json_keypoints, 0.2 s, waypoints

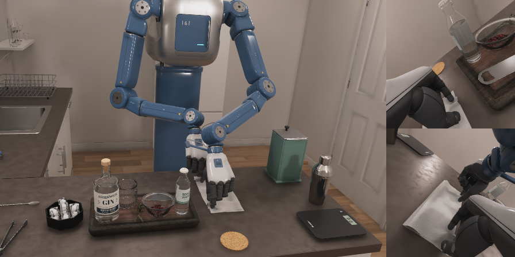R 570 -11 24, 1 0 -100, 100 -2 1, 16, tips 21 40 176, 21 93 178, 9 61 103, -14 58 91, -31 56 83. L 777 -20 23, 0 0 -100, -100 2 0, 16, tips 21 -40 177, 22 -92 179, 9 -63 101, -14 -57 92, -31 -56 83. Camera 1937 -421 797, -91 24 -35, 23 97 7
{"right": {"points": [568.8, -11.7, 143.7, 551.6, -11.0, 23.6, 587.6, -11.6, 23.8], "thumb": [20.8, 40.0, 176.3], "index": [21.3, 93.4, 177.9], "middle": [8.9, 61.1, 103.1], "ring": [-14.0, 57.5, 90.6], "little": [-30.6, 55.6, 83.0]}, "left": {"points": [777.4, -19.8, 143.4, 758.9, -19.5, 23.5, 794.7, -20.2, 23.3], "thumb": [21.2, -40.5, 176.7], "index": [21.6, -92.3, 179.2], "middle": [9.2, -62.8, 101.1], "ring": [-14.4, -57.4, 91.5], "little": [-30.8, -55.9, 83.0]}}

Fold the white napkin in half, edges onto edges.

{"right": {"points": [566.3, -11.4, 143.7, 547.9, -10.7, 23.6, 586.2, -11.3, 23.8], "thumb": [20.7, 38.3, 176.0], "index": [20.9, 94.3, 177.8], "middle": [8.6, 61.9, 104.7], "ring": [-14.0, 57.6, 93.0], "little": [-29.6, 55.6, 85.0]}, "left": {"points": [781.2, -18.6, 143.1, 760.9, -18.3, 23.2, 800.5, -19.2, 23.0], "thumb": [21.6, -37.6, 176.3], "index": [21.6, -95.3, 178.2], "middle": [9.2, -62.8, 104.1], "ring": [-14.4, -57.5, 93.2], "little": [-29.8, -55.9, 85.0]}}
